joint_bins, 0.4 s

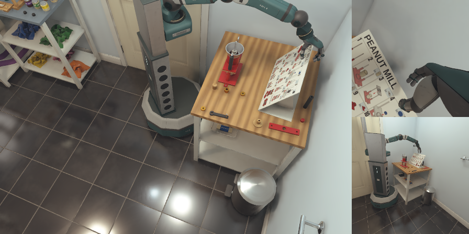R joints 52 60 43 39 -20, 549 -612 1053, -12 -17 -98, 81 -59 0, 45, tips 15 17 124, 24 76 125, 7 77 125. Torso joints 679. Base. Camera -406 -1247 2125, 16 49 -86, 92 -40 -6

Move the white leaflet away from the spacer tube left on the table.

128 130 131 124 128 119 128 128 128 128 128 128 128 128 128 128 128 128 128
